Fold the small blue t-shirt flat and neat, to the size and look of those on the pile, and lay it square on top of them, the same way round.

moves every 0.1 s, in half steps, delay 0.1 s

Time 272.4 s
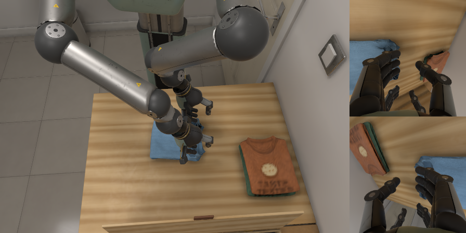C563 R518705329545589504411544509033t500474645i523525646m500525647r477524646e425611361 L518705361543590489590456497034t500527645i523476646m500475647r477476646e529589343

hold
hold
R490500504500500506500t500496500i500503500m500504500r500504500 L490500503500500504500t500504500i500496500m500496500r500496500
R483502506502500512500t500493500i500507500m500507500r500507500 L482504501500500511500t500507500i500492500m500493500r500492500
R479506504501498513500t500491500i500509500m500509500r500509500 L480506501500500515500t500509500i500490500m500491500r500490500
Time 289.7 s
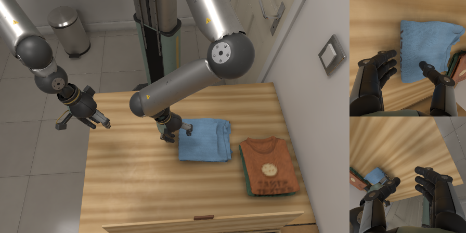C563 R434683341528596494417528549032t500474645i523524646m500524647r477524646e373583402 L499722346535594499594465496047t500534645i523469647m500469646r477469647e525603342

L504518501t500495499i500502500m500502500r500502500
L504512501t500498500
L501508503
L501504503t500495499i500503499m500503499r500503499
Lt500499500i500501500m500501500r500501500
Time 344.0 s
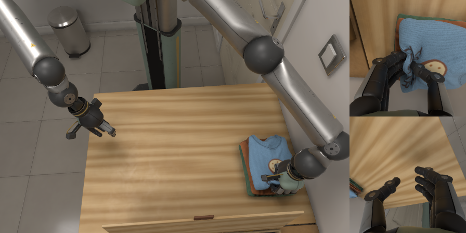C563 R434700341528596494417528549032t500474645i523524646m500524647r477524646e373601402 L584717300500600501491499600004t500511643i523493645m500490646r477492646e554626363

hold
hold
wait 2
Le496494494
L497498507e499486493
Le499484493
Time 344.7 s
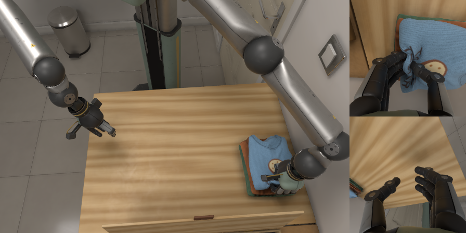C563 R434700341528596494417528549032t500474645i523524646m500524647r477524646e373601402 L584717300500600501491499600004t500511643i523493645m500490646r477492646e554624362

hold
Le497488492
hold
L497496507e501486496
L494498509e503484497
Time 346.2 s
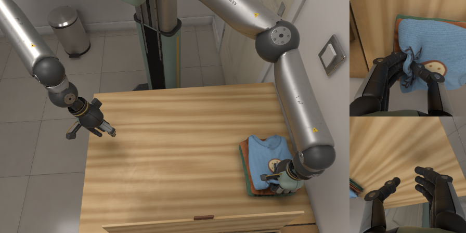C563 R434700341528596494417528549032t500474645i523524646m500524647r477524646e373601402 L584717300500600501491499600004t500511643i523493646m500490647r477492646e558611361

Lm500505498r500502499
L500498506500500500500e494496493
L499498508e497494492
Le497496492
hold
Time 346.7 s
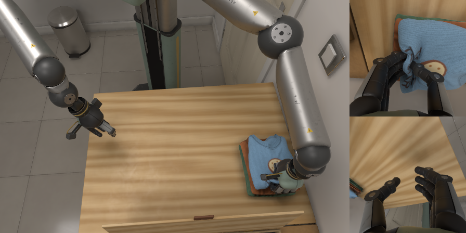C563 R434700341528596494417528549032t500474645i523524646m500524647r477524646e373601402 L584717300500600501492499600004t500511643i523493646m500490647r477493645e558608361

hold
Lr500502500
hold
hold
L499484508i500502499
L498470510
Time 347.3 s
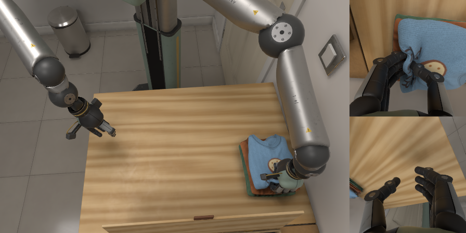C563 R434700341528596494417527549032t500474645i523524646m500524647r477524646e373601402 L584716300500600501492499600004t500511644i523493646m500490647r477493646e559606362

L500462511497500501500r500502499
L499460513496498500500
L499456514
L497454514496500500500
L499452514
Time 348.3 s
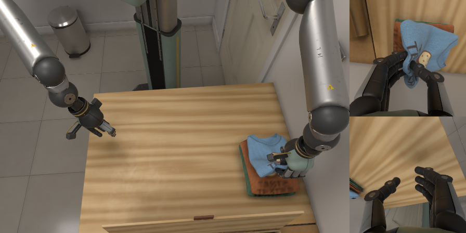C563 R434700341528596494417527549032t500474645i523524646m500524647r477524646e373601402 L583692307500600494491506599004t500511644i523494645m500490647r477494645e571587379

L496450533496500500500
L495452535496500500500
L495452535494500500500
L494452536494500500500
L494452541494500500500
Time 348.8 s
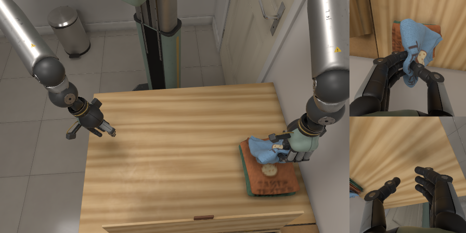C563 R434700341528596494417527549032t500474645i523524646m500524647r477524646e373601402 L582679316501599488491512599004t500511644i523494645m500490647r477494645e575577393

L494452543493500501500
L495456545495500502500
L495462545496500500500
L495470545496500500500e506490550
L494480547
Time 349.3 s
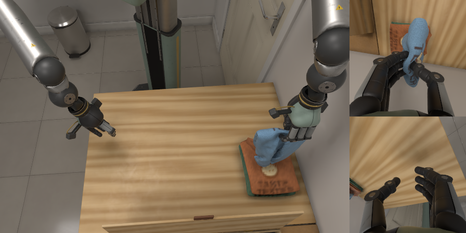C563 R434700341528596494417528549032t500474645i523524646m500524647r477524646e373601402 L581669327501599483491517598004t500511643i523494645m500490647r477494645e577570410

L494486547497500501500
L493490549
L494492547
L494492547
L495494545
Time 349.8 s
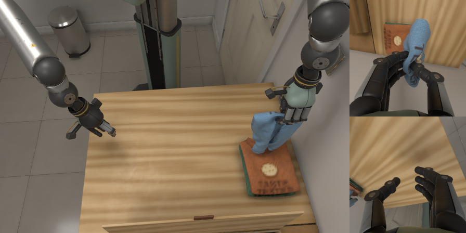C563 R434700341528596494417528549032t500474645i523524646m500524647r477524646e373601402 L579666339501598482491518598003t500511643i523494645m500490647r477494645e577568422

L497494546
L497496544
L495498539
L497498523498500499500
hold
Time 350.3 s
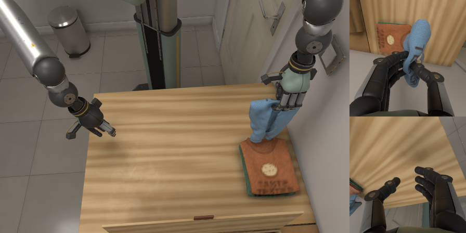C563 R434700341528596494417528549032t500474645i523524646m500524647r477524646e373601402 L579666349501598481491519598003t500511643i523494645m500490647r477494645e576566432

hold
L499498502
hold
hold
hold
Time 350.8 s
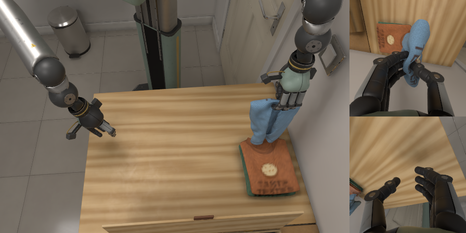C563 R434700341528596494417527549032t500474645i523524646m500524647r477524646e373601402 L579666349501598481491519598003t500511643i523494645m500490647r477494645e576566432

hold
hold
hold
hold
hold
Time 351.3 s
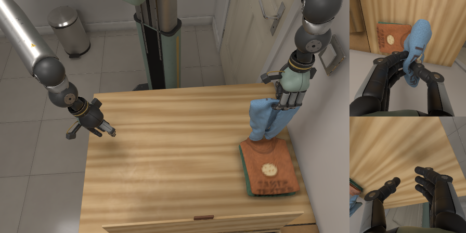C563 R434700341528596494417528549032t500474645i523524646m500524647r477524646e373601402 L579666349501598481491519598003t500511643i523494645m500490647r477494645e576566432

hold
hold
hold
hold
hold
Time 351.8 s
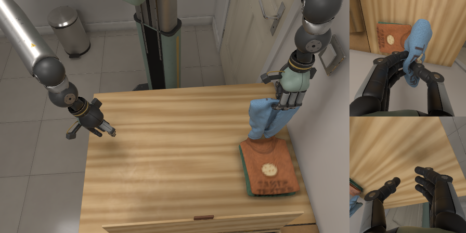C563 R434700341528596494417528549032t500474645i523524646m500524647r477524646e373601402 L579666349501598481491519598003t500511643i523494645m500490647r477494645e576566432

hold
hold
hold
hold
hold
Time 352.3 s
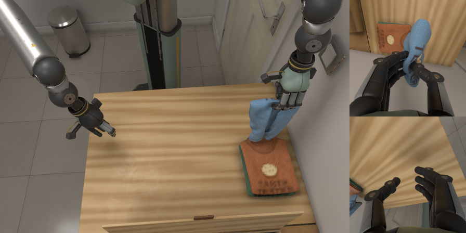C563 R434700341528596494417528549032t500474645i523524646m500524647r477524646e373601402 L579666349501598481491519598003t500511643i523494645m500490647r477494645e576566432

hold
hold
hold
hold
hold
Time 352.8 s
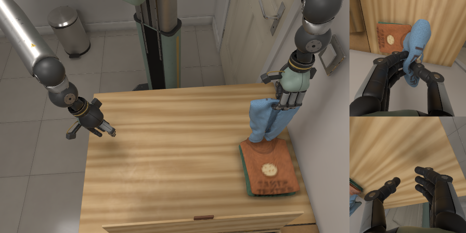C563 R434700341528596494417528549032t500474645i523524646m500524647r477524646e373601402 L579666349501598481491519598003t500511643i523494645m500490647r477494645e576566432

hold
hold
hold
hold
hold
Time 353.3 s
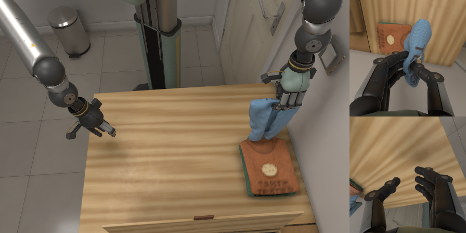C563 R434700341528596494417528549032t500474645i523524646m500524647r477524646e373601402 L579666349501598481491519598003t500511643i523494645m500490647r477494645e576566432

hold
hold
hold
hold
hold
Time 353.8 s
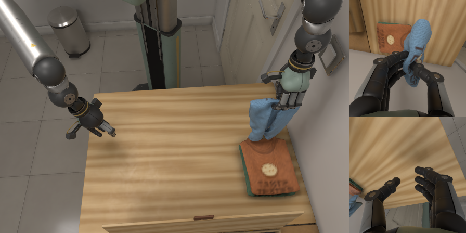C563 R434700341528596494417528549032t500474645i523524646m500524647r477524646e373601402 L579666349501598481491519598003t500511643i523494645m500490647r477494645e576566432

hold
Le498492495
Le489466485
Le480446475
Le476440469
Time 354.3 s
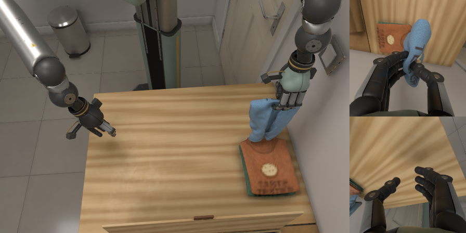C563 R434700341528596494417527549032t500474645i523524646m500524647r477524646e373601402 L579666349501598481491519598003t500511643i523494645m500490647r477494645e573559429

L500496504e473442465
Le471446465
L500498504e472452463
Le470454458
L500496504e468456455
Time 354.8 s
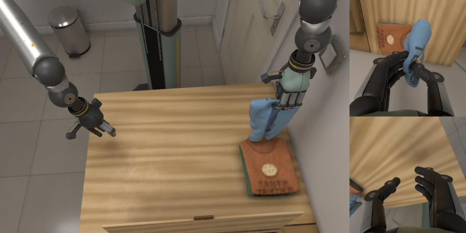C563 R434700341528596494417527549032t500474645i523524646m500524647r477524646e373601402 L579666349501598481492519598003t500511643i523494645m500490647r477494645e565544419

Le467460454
Le465464452
Le465468447
Le465474447
Le466478445
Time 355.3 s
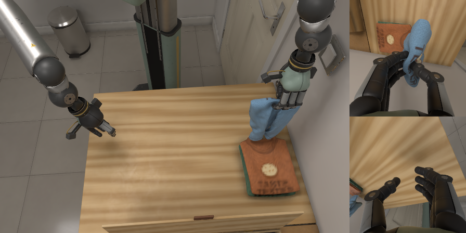C563 R434700341528596494417528549032t500474645i523524646m500524647r477524646e373601402 L579666349501598481492519598003t500511643i523494645m500490647r477494645e555534406

Le464482445
L500496504e465486443
Le464490440
Le464494440
L501498503e466500441
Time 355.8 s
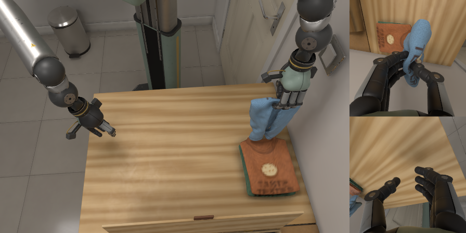C563 R434700341528596494417527549032t500474645i523524646m500524647r477524646e373601402 L579666349501598481492519598003t500511643i523494645m500490647r477494645e544530391

L501496503498498499500e466504441
Le464508440
Le466514441
Le468518440
Le470522441
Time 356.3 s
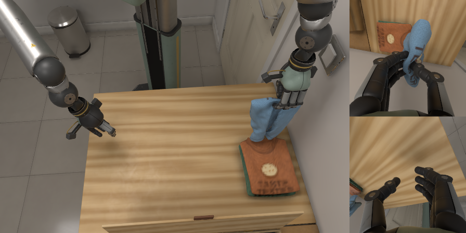C563 R434700341528596494417528549032t500474645i523524646m500524647r477524646e373601402 L579666349502598481491519598003t500511643i523494645m500490647r477494645e534532375

Le469526442
L501496503e468530444
Le470534445
Le472538446
Le473542448
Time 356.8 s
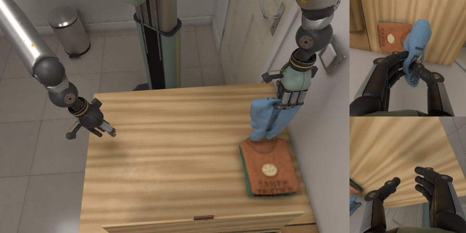C563 R434700341528596494417528549032t500474645i523524646m500524647r477524646e373601402 L579666349501598481491519598003t500511643i523494645m500490647r477494645e525540360

Le476544452
L499502514
L499504530e506514491
L497506540e510510497
L498506542
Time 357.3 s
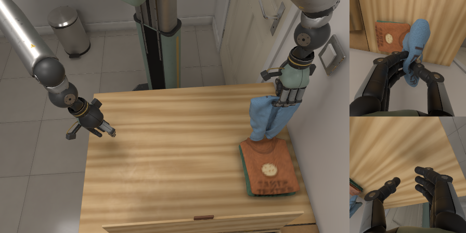C563 R434700341528596494417527549032t500474645i523524646m500524647r477524646e373601402 L579667354501598481491519598003t500511643i523494645m500490647r477494645e523547354

L496506542
L496506543
L497508546502500501500
L498508549
L497506551e518514499
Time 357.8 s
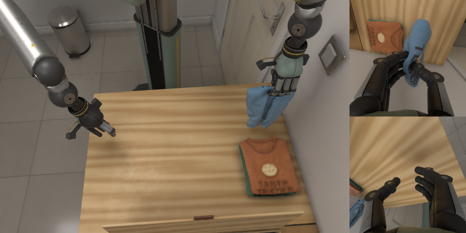C563 R434700341528596494417528549032t500474645i523524646m500524647r477524646e373601402 L578670365501598482491518598003t500511643i523494645m500490647r477494645e528548355

L496504552502500501500
L496506554
L496504552503500499500
L497502557504500500500
L495502556504502500500
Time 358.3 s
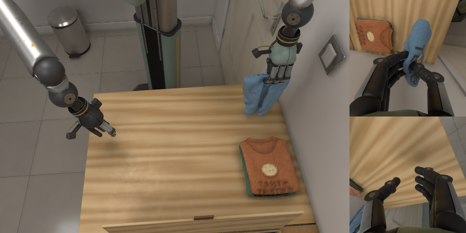C563 R434700341528596494417528549032t500474645i523524646m500524647r477524646e373601402 L577671379501599484491516598003t500511643i523494645m500490647r477494645e534551356

L495504556504502500500
L497502557506500500500
L496502559508500501500e518520499
L496502559508502501500e519522497
L498502559508502501500
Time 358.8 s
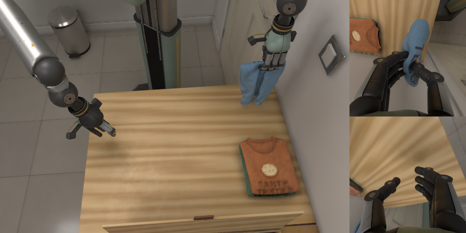C563 R434700341528596494417528549032t500474645i523524646m500524647r477524646e373601402 L576673394500600490492510599003t500511644i523494645m500490647r477494645e539555357

L498502559508500501500
L495504561509500499500
L495506565509502499500
L495506565508502501500
L495506565508502501500
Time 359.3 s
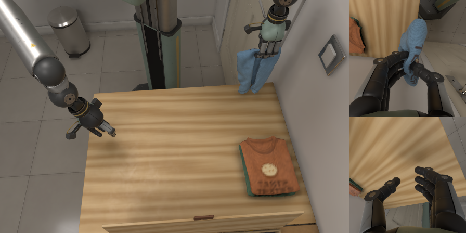C563 R434700341528596494417528549032t500474645i523524646m500524647r477524646e373601402 L575674411500600498494502600004t500511644i523494645m500490647r477494645e547561359

L496506563511502500500
L496508559511502500500
L496512552511500500500
L497518544511500500500
L498528538513500501500
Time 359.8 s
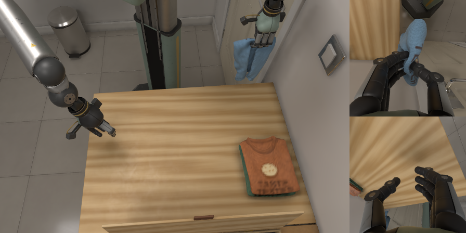C563 R434700341528596494417528549032t500474645i523524646m500524647r477524646e373601402 L575678425500600507495493600004t500511644i523494645m500490646r477494645e553568361

L497538533513500501500
L498546527513500501500
L498550521513500501500
L499550513513500501500
L500548506513500501500
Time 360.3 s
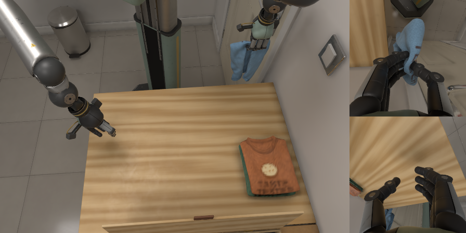C563 R434700341528596494417527549032t500474645i523524646m500524647r477524646e373601402 L574691431499598519495481598003t500511644i523494645m500490646r477494645e557574362

L499546502513500499500
L500544500513500499500
L500544500513500501500
L500544500513500501500
L500542500513500501500m500505499
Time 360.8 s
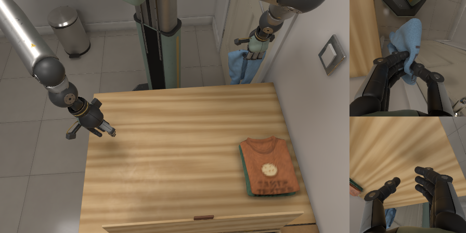C563 R434700341528596494417528549032t500474645i523524646m500524647r477524646e373601402 L574704431498595531495469595003t500511644i523494645m500490646r477494645e559578363

L498538499513500501500
L499536497513500501500
L500532496511500500500t500495498i500501500
L499530491511500500500
L501528487511500500500r500501500
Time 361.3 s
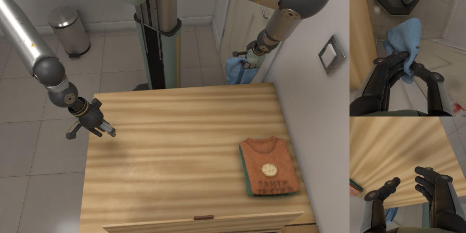C563 R434700341528596494417528549032t500474645i523524646m500524647r477524646e373601402 L574714429497591541495459591003t500511644i523494645m500490647r477494645e561583364

L503526482511502500500
L501522481511500500500m500505498
L500520478509500499500
L499518480508500501500
L500512489
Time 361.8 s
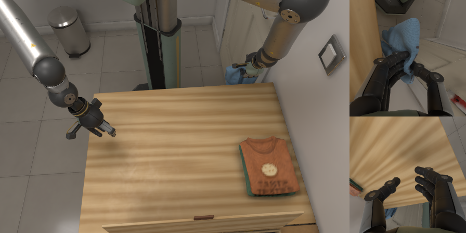C563 R434700341528596494417528549032t500474645i523524646m500524647r477524646e373601402 L575720424497587549495451587003t500511644i523494645m500490647r477495645e562586365

hold
hold
hold
hold
L499498502
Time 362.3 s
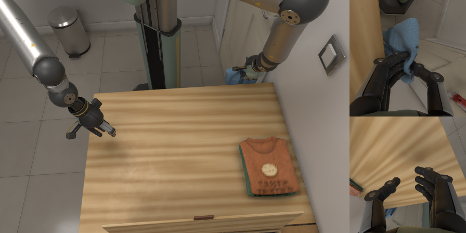C563 R434700341528596494417528549032t500474645i523524646m500524647r477524646e373601402 L575721423497587550495450587003t500511644i523494645m500490647r477495645e562586365

hold
hold
hold
hold
hold
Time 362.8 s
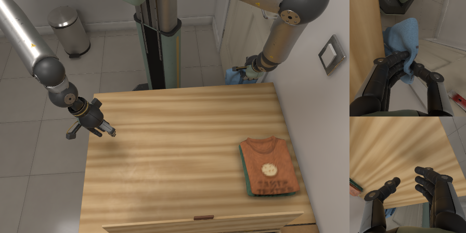C563 R434700341528596494417528549032t500474645i523524646m500524647r477524646e373601402 L575721423497587550495450587003t500511644i523494645m500490647r477495645e562586365

hold
hold
hold
hold
hold
